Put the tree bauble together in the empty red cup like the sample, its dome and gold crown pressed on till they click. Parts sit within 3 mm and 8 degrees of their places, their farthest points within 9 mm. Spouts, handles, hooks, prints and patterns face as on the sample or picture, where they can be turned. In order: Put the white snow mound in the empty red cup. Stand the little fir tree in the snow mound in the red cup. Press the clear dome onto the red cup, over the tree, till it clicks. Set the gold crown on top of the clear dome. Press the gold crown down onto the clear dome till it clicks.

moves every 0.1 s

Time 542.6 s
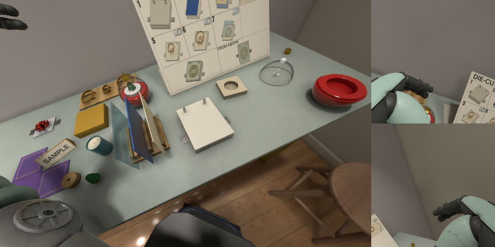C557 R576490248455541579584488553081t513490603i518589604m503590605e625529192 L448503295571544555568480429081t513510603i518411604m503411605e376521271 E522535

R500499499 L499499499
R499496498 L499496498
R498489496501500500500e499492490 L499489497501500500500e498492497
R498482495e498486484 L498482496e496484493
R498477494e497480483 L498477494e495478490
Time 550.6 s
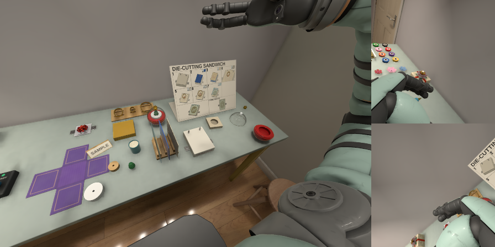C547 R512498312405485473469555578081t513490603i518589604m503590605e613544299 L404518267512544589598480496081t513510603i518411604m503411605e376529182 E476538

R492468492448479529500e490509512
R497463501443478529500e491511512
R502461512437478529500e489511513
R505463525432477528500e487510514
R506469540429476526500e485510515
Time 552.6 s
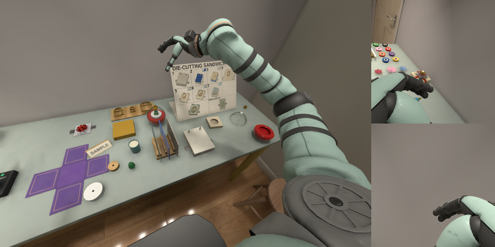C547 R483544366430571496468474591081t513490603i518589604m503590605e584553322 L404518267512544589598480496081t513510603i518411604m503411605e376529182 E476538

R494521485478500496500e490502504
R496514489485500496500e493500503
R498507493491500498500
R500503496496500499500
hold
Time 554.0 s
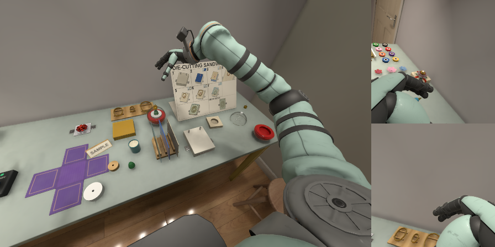C547 R481551360433571477467500595081t513490603i518589604m503590605e581552323 L404518267512544589598480496081t513510603i518411604m503411605e376529182 E476538

Rm500498500
Ri498500500m500484499
Ri496500500m500463488
Ri496500500m501453468
Ri497500500m502463463
Rm502483472
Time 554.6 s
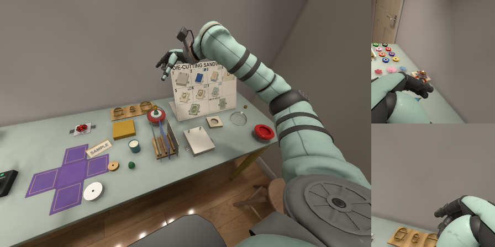C547 R481551360433571477467500595063t513490603i514589604m504541579e581552323 L404518267512544589598480496081t513510603i518411604m503411605e376529182 E476538

Rm501495487
Rm500498494
Rm500500496
R498502494t500504501i500496501m500500497
R493508486501498499500
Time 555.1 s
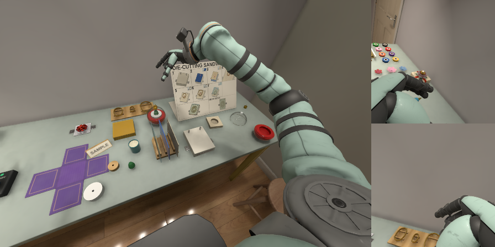C547 R481551360433571477467500595060t513490603i513588604m505537563e581553323 L404518267512544589598480496081t513510603i518411604m503411605e376529182 E476538

R486516477501496498500t500504501i500495501
R479523468501495498500t500504501i500496501
R476527463502494498500t500512502i500488502m500500498
R475528461502493498500t500503500i500498500m500500499
R475528461501493497500t500508501i500492501m500500499
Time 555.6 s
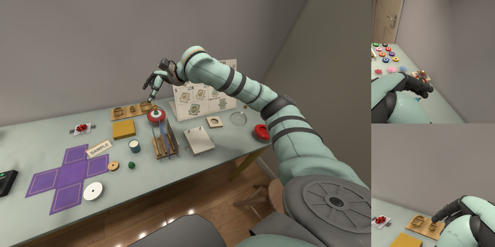C547 R469565343439574473458499591044t513500606i513577606m505537562e576559324 L404518267512544589598480496081t513510603i518411604m503411605e376529182 E476538

R476528462501494497500t500515500i500485500m500500498
R476528462502494497500t500497499i500504499m500500501
R475528462502494498500
R475527461501493498500
R476528461501493497500
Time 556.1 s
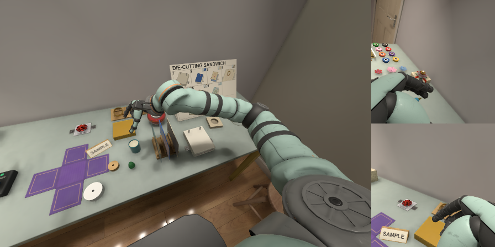C547 R455582321446578468447499585047t513499605i513580605m505537562e563569325 L404518267512544589598480496081t513510603i518411604m503411605e376529182 E476538

R476528462502494497500
R475528462502494498500
R475528462501494498500
R476528462502494497500
R477528462502494497500
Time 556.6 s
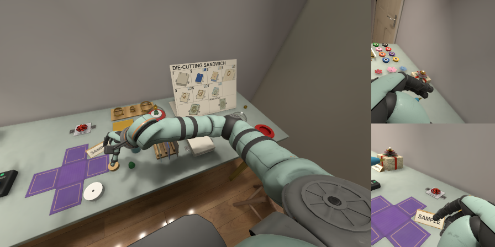C547 R441598301455582465438499578049t513497604i513582605m505537563e545580321 L404518267512544589598480496081t513510603i518411604m503411605e376529182 E476538

R477529463501493498500
R480528467501494498500
R484526472502495498500
R489521480501496499500
R494516490
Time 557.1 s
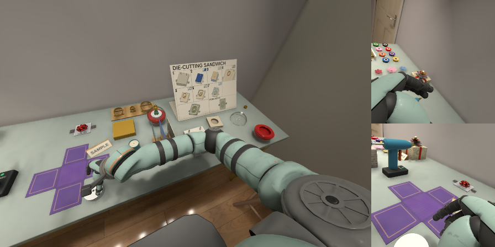C547 R431614284462585462430500571049t513497604i513582605m505537563e532589314 L404518267512544589598480496081t513510603i518411604m503411605e377529182 E476538

R499509496500499500500
R501503498
hold
hold
hold
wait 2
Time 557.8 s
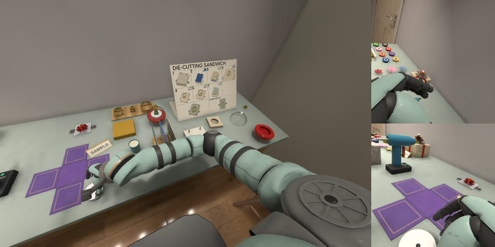C547 R430617283463585462429500571049t513497604i513582605m505537563e531590312 L404518267512544589598480496081t513510603i518411604m503411605e377529182 E476538

R502498501
hold
hold
R500499499
R497503496501500500500
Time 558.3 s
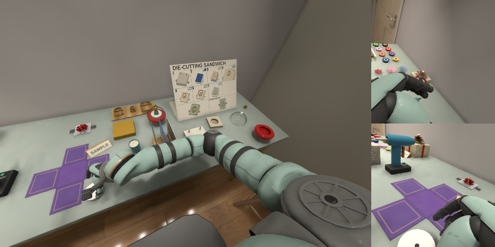C547 R430617283463585462429500571049t513497604i513582605m505537563e531590312 L404518267512544589598480496081t513510603i518411604m503411605e376529182 E476538

R494508494
R495513496
R498515498500499500500
R500512499
R501508500
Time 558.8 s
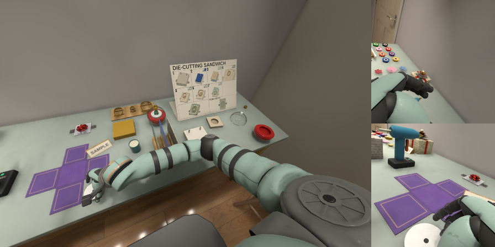C547 R427624282463585462428500570049t513497604i513582605m505537563e530594309 L404518267512544589598480496081t513510603i518411604m503411605e377529182 E476538

R502504499
hold
hold
hold
Rt500506500i500494500
hold
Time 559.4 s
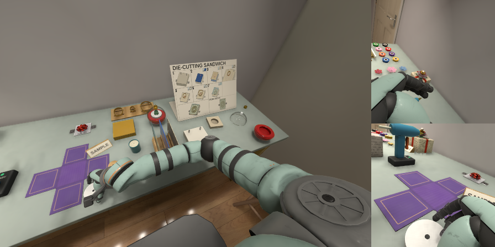C547 R427625282463585462428500570045t513500604i513579605m505537563e530594309 L404518267512544589598480496081t513510603i518411604m503411605e377529182 E476538

Ri500494500
Rt500505500i500494500
Rt500505500i500494500
Ri500494500
Rt500501500i500498500
Rt500505500i500493500m500500499
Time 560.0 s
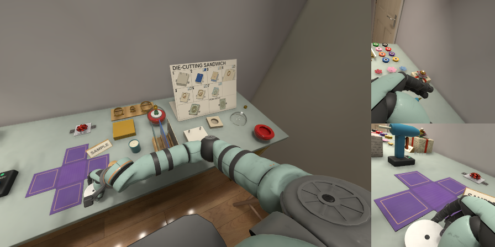C547 R427625282463585462428500570037t513505604i513572605m505537563e530594309 L404518267512544589598480496081t513510603i518411604m503411605e377529182 E476538

Rt500511500i500488500m500500497
Rt501514499i501486499
Ri501487499m500500497
Rt501516499i501486499m500500497
hold
Rt500515499m500500497
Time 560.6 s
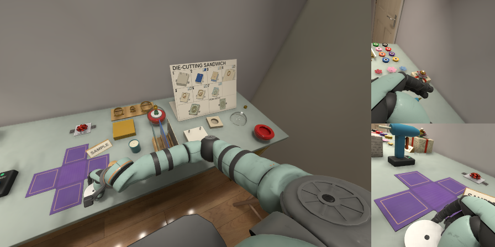C547 R427625282463585462428500570035t513506604i513570605m505537557e530594309 L404518267512544589598480496081t513510603i518411604m503411605e377529182 E476538

hold
Re500505496
Rm500500498e502517486
Re503525478
R501498499e502526475
R502490501500503500500m500501498e499512487
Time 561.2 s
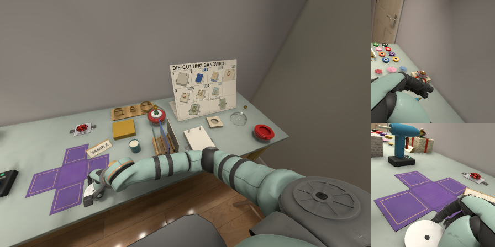C547 R427625282463585462428500570035t513506604i513570605m505537554e531604301 L404518267512544589598480496081t513510603i518411604m503411605e376529182 E476538

R504479504500506500500e497499500
R509470514500509500500e500494506
R516465526500512500500e505493509
R521464533501514500500e508492512
R522467536501514500500
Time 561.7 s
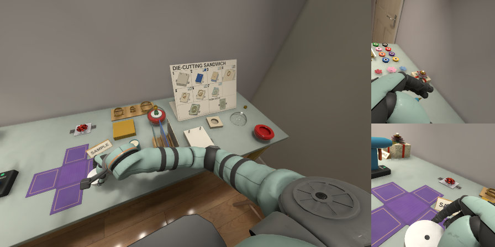C547 R433610292457585470443500582035t513506604i513570605m505538553e533601304 L404518267512544589598480496081t513510603i518411604m503411605e377529182 E476538

R522469538500514500500
R523470539500514500500
R525471539500514500500
R526472539500515500500
R530475536500515500500
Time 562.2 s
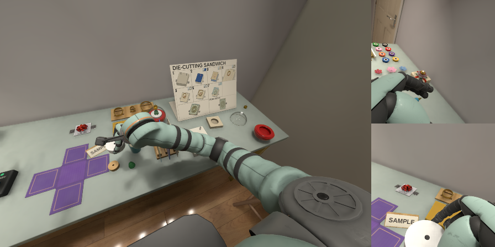C547 R446594314450585482467501594035t513506604i513570605m505538553e539596310 L404518267512544589598480496081t513510603i518411604m503411605e376529182 E476538

R536478534501514500500e520490512
R541482531501514500500
R544486528500514499500
R547490525500514499500
R550493522500514500500
